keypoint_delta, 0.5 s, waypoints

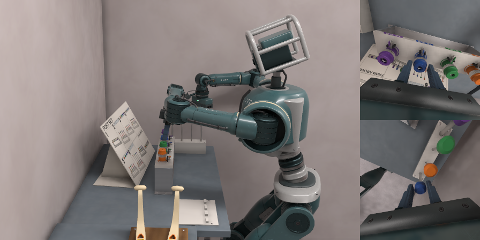R 120 590 1917, 1 100 0, -63 1 77, 33. L -56 591 1677, -21 98 1, 0 1 -100, 40. Base. Camera 1525, 1 29 96, 100 -2 0

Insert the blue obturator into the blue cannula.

R500500500490501513511501487 L500494500500500495500500505 B500500500
